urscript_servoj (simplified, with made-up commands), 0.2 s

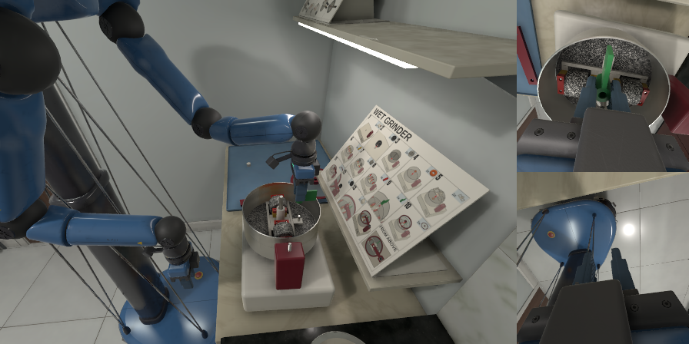R joints 0 -36 116 0 -80 0, 205 -217 74, -1 0 -100, 0 -100 0, 26. L joints -33 38 67 0 -106 31, 559 -93 272, -1 0 -100, -4 -100 0, 21. Torso joints 822. Base. Camera 409 -620 758, 4 80 -59, 100 -8 -4
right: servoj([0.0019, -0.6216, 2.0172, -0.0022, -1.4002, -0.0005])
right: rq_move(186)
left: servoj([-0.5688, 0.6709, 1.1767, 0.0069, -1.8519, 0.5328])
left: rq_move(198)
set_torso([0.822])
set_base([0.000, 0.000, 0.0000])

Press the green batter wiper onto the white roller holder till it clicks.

right: servoj([-0.0010, -0.6220, 2.0179, -0.0018, -1.4006, 0.0024])
left: servoj([-0.5818, 0.6914, 1.0424, 0.0060, -1.7419, 0.5407])
left: rq_move(254)
set_base([0.000, 0.000, -0.0003])
